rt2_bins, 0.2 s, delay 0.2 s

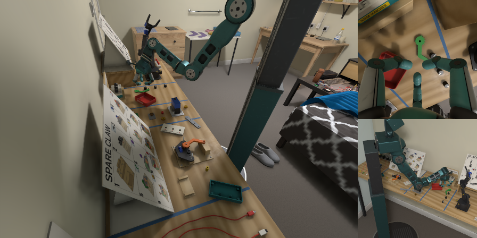R 558 37 72, 19 -5 -98, -27 -96 -1, 25, tips 0 -21 136, 18 10 136, -18 10 136. Base. Camera 13 814 565, 27 -72 -64, -92 -38 5

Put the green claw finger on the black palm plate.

0 129 127 124 128 131 127 213 128 128 128 128 128 128 128 128 128 128 128 128
